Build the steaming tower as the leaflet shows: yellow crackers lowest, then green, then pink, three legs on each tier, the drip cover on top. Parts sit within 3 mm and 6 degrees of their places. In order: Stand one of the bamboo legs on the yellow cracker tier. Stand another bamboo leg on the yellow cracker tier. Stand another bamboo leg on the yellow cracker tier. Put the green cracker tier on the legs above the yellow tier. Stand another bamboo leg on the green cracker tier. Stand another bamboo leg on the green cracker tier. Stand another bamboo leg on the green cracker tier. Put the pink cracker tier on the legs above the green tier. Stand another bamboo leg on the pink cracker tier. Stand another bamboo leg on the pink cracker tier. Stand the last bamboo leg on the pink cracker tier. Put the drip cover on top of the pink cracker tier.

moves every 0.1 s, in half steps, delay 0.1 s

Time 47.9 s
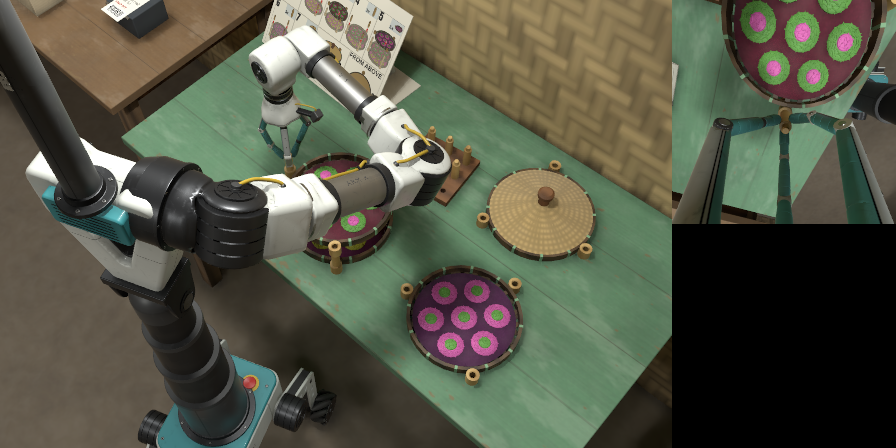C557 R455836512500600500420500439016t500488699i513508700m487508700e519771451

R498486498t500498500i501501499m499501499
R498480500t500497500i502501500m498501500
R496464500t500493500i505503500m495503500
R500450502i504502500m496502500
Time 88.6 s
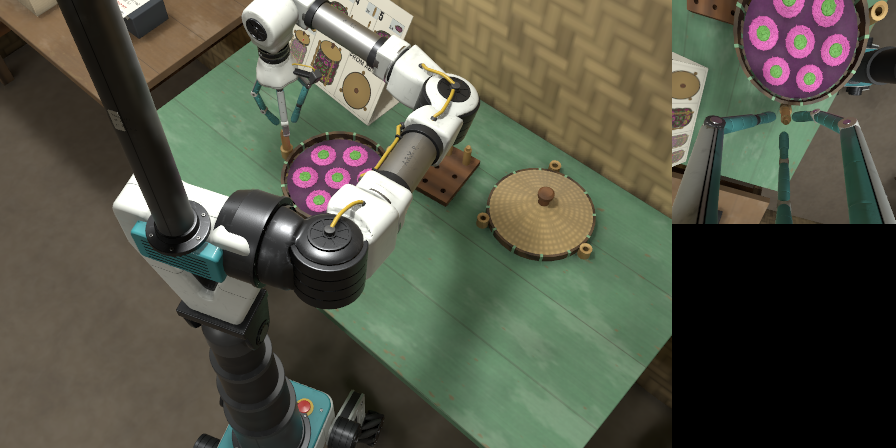C557 R458805512500600500421500439029t500480699i517511699m482510699e533746464

R614504529
R624522532
R626538532
R626546532
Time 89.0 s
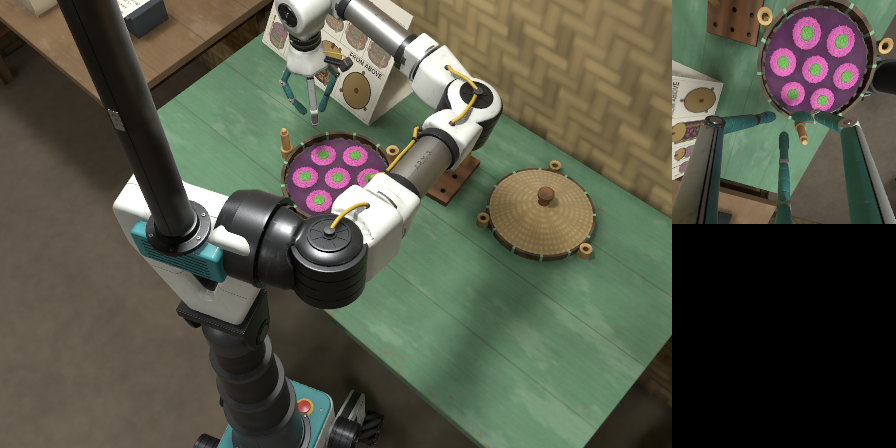C557 R479807518500600500421500439029t500479699i518511699m482510699e543746457

R626552532
R624556530
R622560530
R620562531
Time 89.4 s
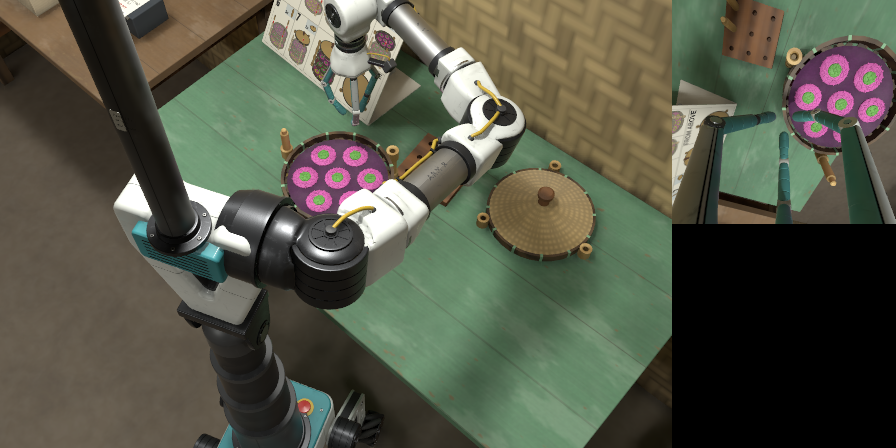C557 R497814522499600500421499439029t500479699i518511699m482510699e550748450

R618564531
R618566529
R618568529
R618570529
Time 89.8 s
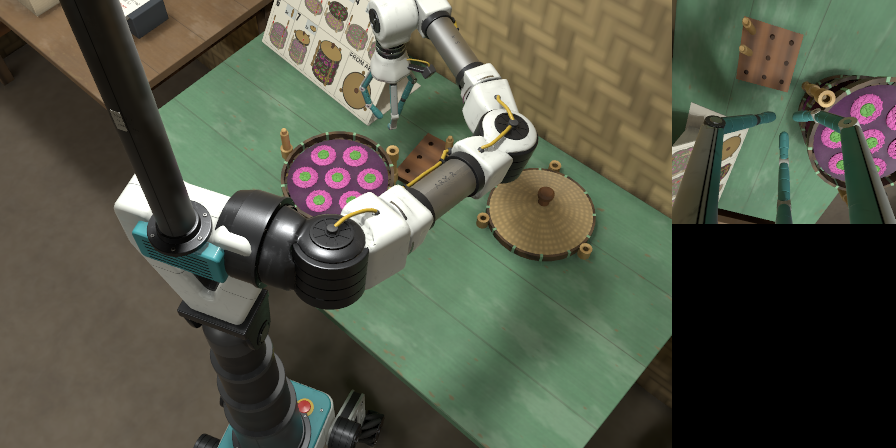C557 R519827528499600499421499439029t500479699i518511699m482510699e553752446

R616572529
R614570529
R604566526
R592560522
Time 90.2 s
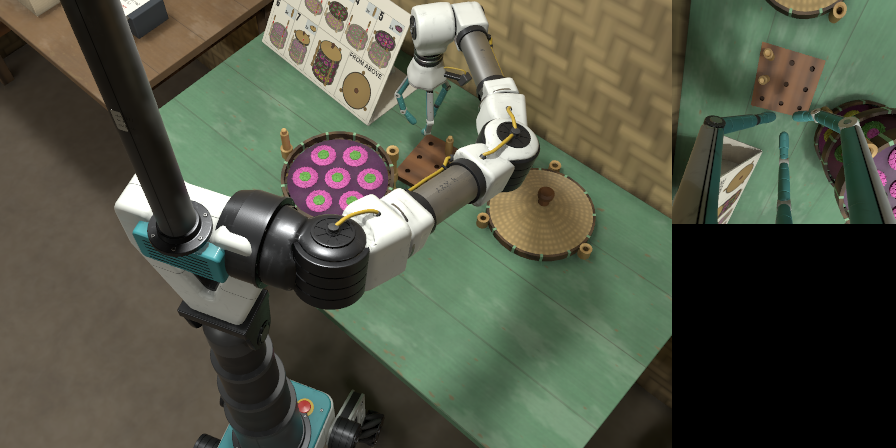C557 R538838532499600499421499439029t500479699i518511699m482510699e553755445

R571546518
R551534511
R526520506
hold
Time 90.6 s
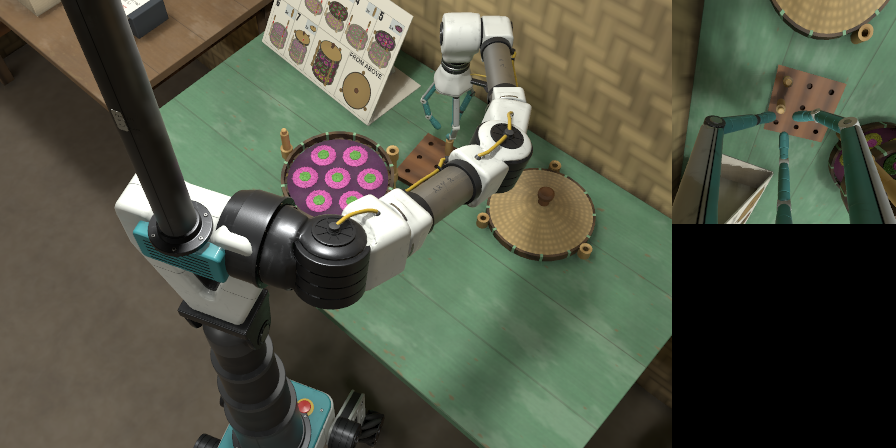C557 R548845535499600499421499439029t500479699i518511699m482510699e550757447

hold
hold
hold
R500510498
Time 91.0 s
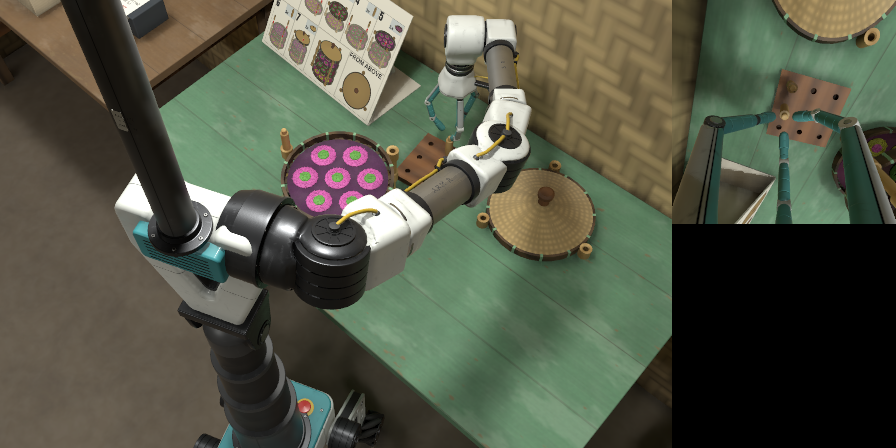C557 R548846535500600500421500439029t500479699i518511699m482510699e550757447

R500524498
R500542498
R498552500t500501500i498499500m501499500
R498550500t500503500i496497500m503498500
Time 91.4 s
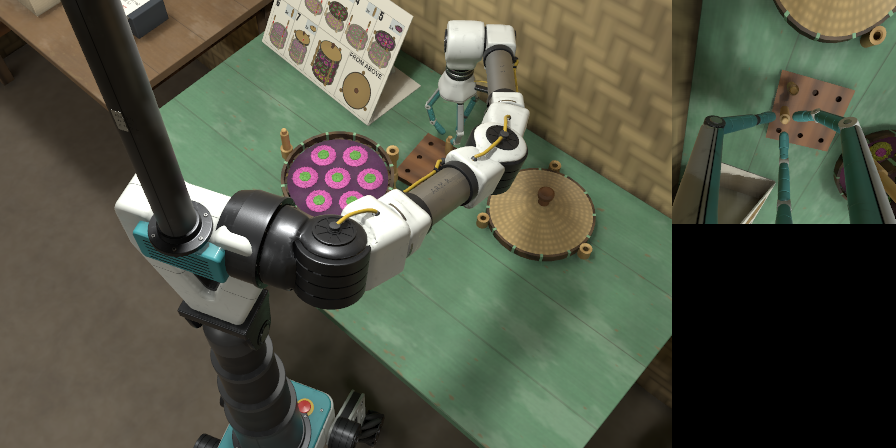C557 R549851535500600500421500439029t500480699i518511699m482510699e549760447

R496540498
R498524498t500503500i496497500m503498500
R498510498t500503500i496498500m503498500
Rt500503500i496498500m503498500
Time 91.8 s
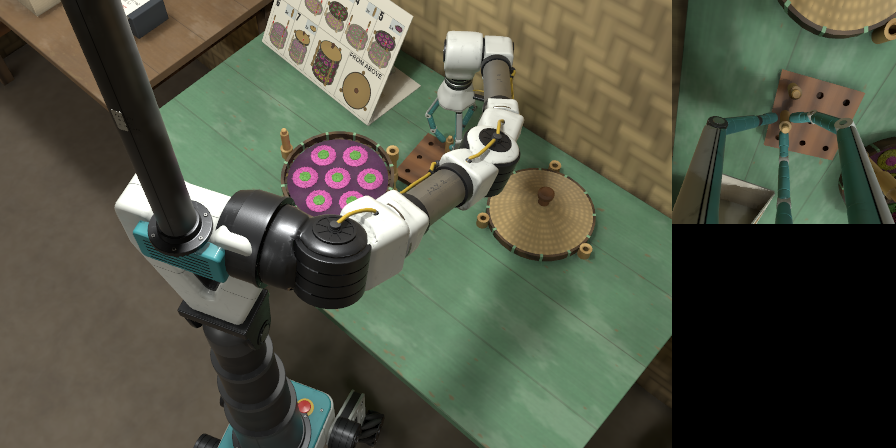C557 R549857535500600500421500439018t500484699i512507699m486507699e547762448

Rt500503500i496498500m503498500
Rt500503500i500501500m500501500
Rt500499500i499499499m501500500
Rt500504499i492495497m508496498
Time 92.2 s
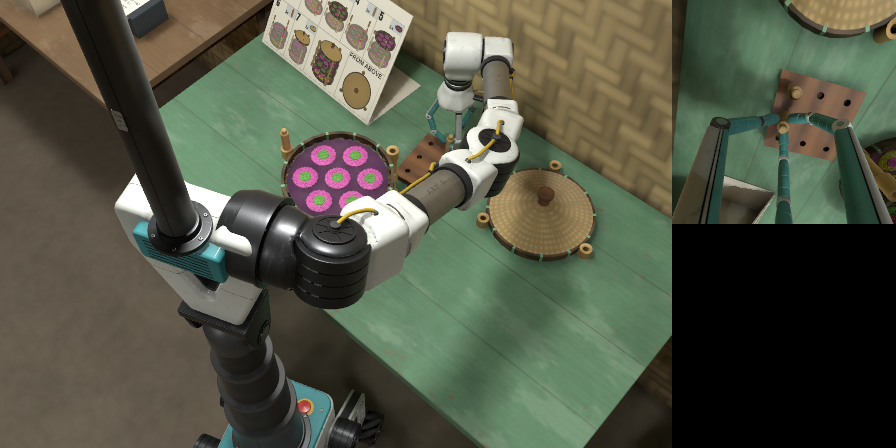C557 R549857535500600500421500439017t500486699i512507700m486508699e547762448

Rt500509497i485491495m514492495
R498490498t500513496i482490493m517490493
R498480498m517491493
R496464498
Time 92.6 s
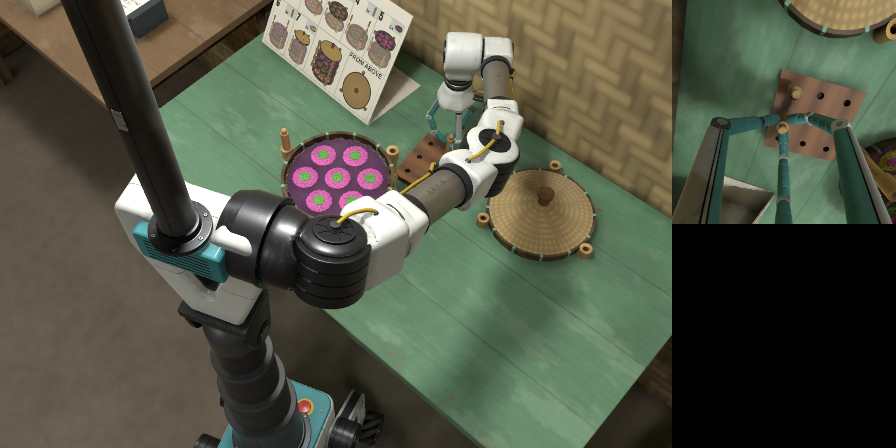C557 R549856535500600500421500439013t500487699i510505699m488506699e547762448

R496450496t500511496
R490430493
R479408485
R464392474
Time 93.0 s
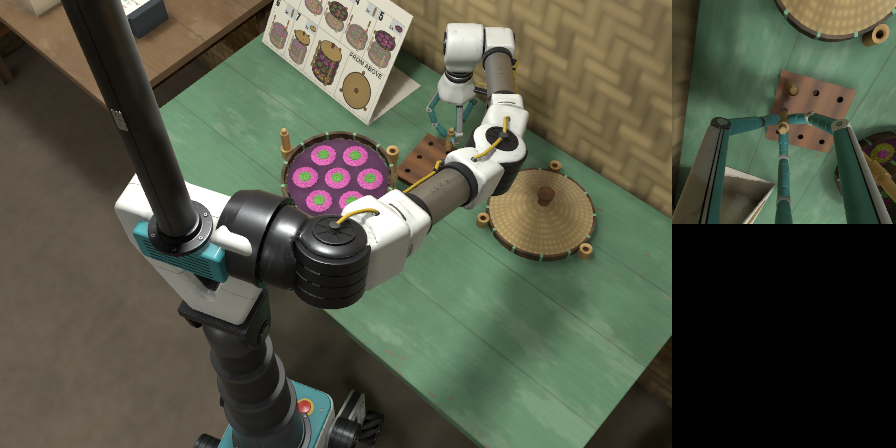C557 R548847534500600500421500439013t500487698i510506699m488506699e551758446

R454384463
R441386452
R430390444
R422398439
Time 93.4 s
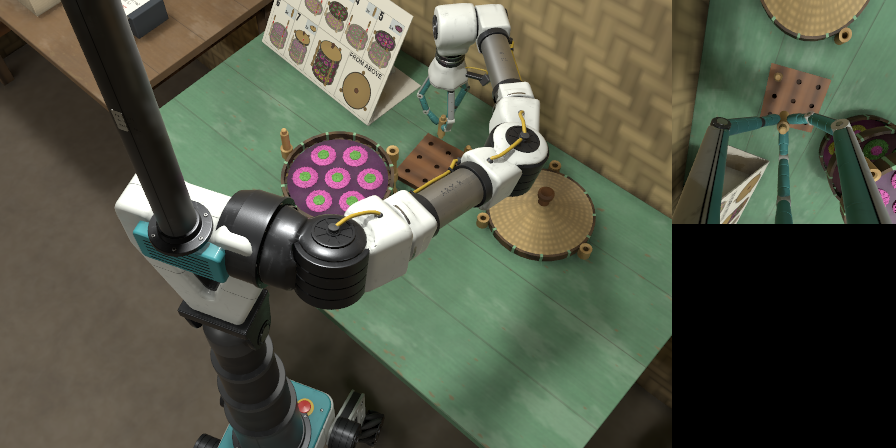C557 R539829528500600501421501439013t500487698i510506699m488506699e558751440

R418404435
R412412431
R407420428
R409436430
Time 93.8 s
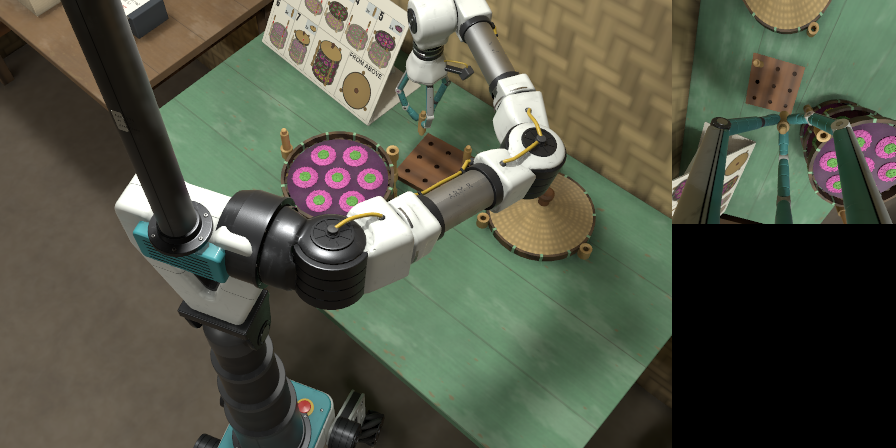C557 R524814516500600501421501439013t500487698i510506699m488506699e562746436

R416454433
R432478446
R454500463m517492493
R471512478
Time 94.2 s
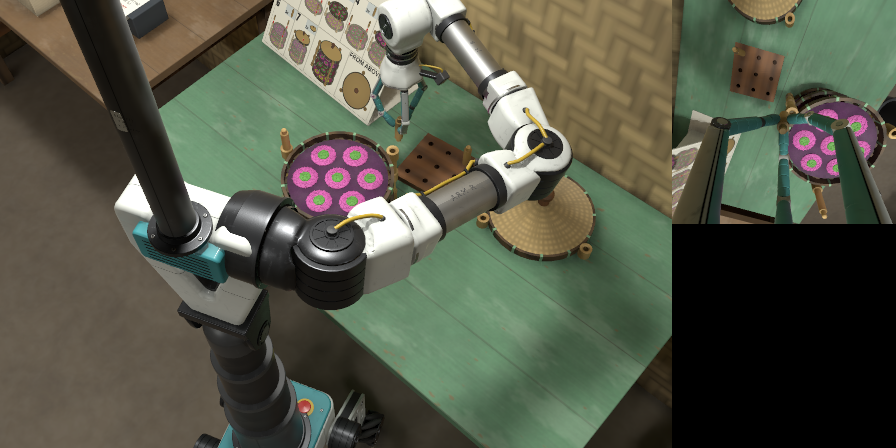C557 R515810509500600501421501439013t500487698i510506699m488506699e563746434

hold
R492504495
hold
hold
hold
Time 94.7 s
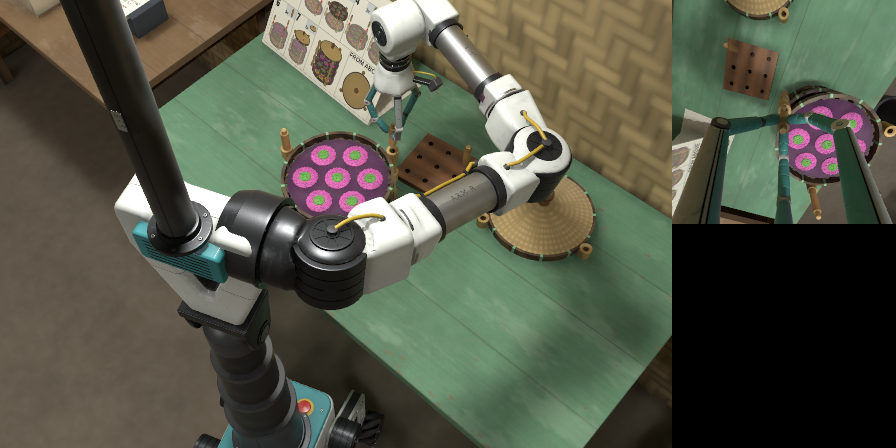C557 R513811507500600500421500439013t500487698i510506699m488507699e563747434

hold
R498502498
R500506496
R500510496
R498510498
R496510498
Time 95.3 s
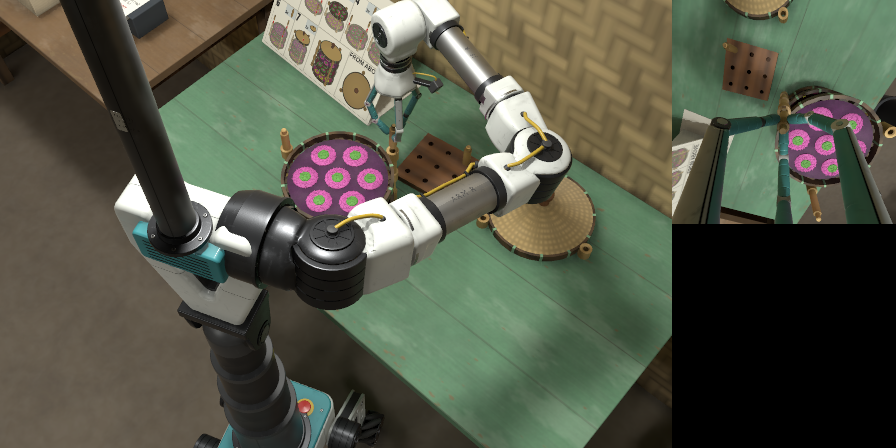C557 R513813507500600500421500439013t500487698i510506699m488507699e563747434

R496510500
R496510498
R498510498
R498510498
